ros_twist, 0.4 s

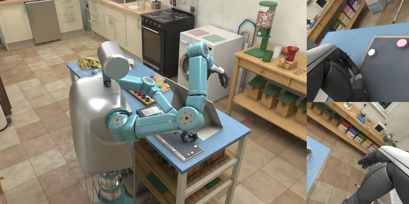R 489 -231 487, 0 0 -100, 100 0 0, 96, tips 15 -12 123, 21 106 124, 4 106 125. L 495 -54 5, 0 0 -100, -97 26 0, 4, tips 18 -32 105, 19 -59 107, 6 -44 71. Base. Camera -134 -1122 1090, 29 79 -55, 94 -35 0

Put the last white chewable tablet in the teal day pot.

right_twist: {linear: {x: 0.000, y: 0.000, z: 0.000}, angular: {x: 0.00, y: 0.00, z: 0.00}}
right_gripper: {position: 0.096}
right_thumb: {thumb_x: 0.000, thumb_y: 0.000, thumb_z: 0.000}
right_index: {index_x: 0.000, index_y: 0.000, index_z: 0.000}
right_middle: {middle_x: 0.000, middle_y: 0.000, middle_z: 0.000}
left_twist: {linear: {x: -0.007, y: 0.025, z: 0.058}, angular: {x: 0.00, y: 0.00, z: 0.00}}
left_gripper: {position: 0.000}
left_thumb: {thumb_x: 0.000, thumb_y: -0.002, thumb_z: -0.001}
left_index: {index_x: -0.001, index_y: 0.003, index_z: -0.002}
left_middle: {middle_x: 0.000, middle_y: 0.000, middle_z: -0.010}
cmd_vel: {linear: {x: 0.000, y: 0.000}, angular: {z: 0.000}}
